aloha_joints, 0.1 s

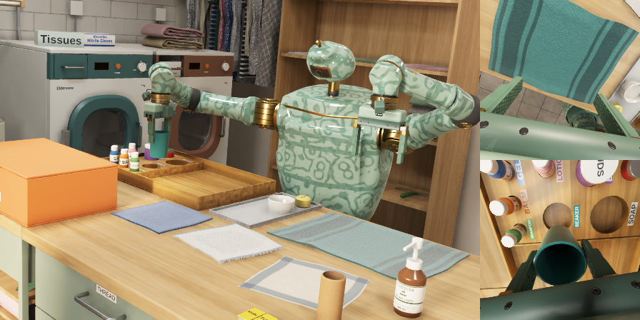R joints 109 88 -74 105 -139 143 -124, 404 -494 134, 0 2 -100, -100 6 0, 64. L joints 138 49 -101 89 162 -134 89, 516 297 234, 1 1 -100, -4 -100 -1, 110. Torso joints 228. Base. Camera 2022 754 545, -85 -48 -22, -51 86 8
[2.407, 0.849, -1.756, 1.552, 2.828, -2.343, 1.550, 1.00, 1.900, 1.535, -1.296, 1.831, -2.429, 2.491, -2.165, 0.58, 0.228, 0.000, 0.000, 0.000]

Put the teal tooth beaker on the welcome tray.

[2.407, 0.848, -1.756, 1.552, 2.828, -2.343, 1.550, 1.00, 1.869, 1.566, -1.306, 1.800, -2.408, 2.414, -2.136, 0.56, 0.228, 0.000, 0.000, 0.000]
